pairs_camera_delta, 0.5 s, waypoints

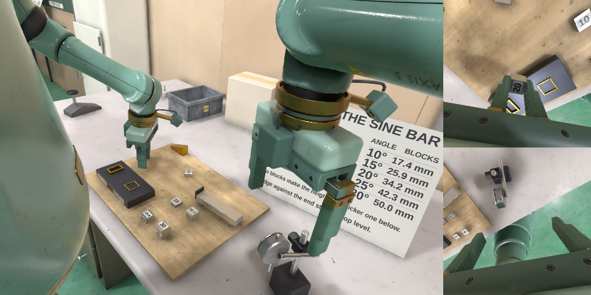R 76 74 341, -8 86 50, 45 48 -75, 110. L -215 35 768, -13 82 55, -10 54 -83, 23. Camera 514, 8 -86 -50

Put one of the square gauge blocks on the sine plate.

R: position x=+0 y=+0 z=+0 | L: position x=-16 y=+31 z=-42 rotation rx=-1.0 ry=+27.9 rz=+17.6 grip=-23
